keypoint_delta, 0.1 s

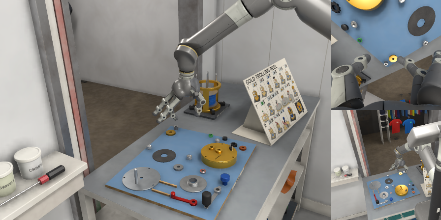R 60 584 1232, -4 99 11, -95 0 -30, 73, tips 0 -55 176, 30 123 158, 0 42 177, -30 123 158. Base. Camera 1522, -2 41 91, 100 4 0

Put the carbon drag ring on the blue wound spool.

R466520453503501501494499498t500503500i500502499m500508501r500502499
